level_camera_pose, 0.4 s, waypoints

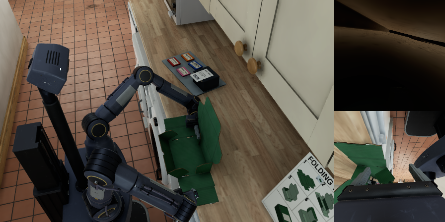R 0 1103 643, -6 75 65, -96 14 -25, 108. L 112 1110 966, 10 6 -99, 98 14 11, 10. Base. Camera 1164, -3 69 72, 100 5 0
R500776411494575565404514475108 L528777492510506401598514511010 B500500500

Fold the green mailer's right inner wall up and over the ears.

R496786400491561579402481503108 L528777492510506401599513511000
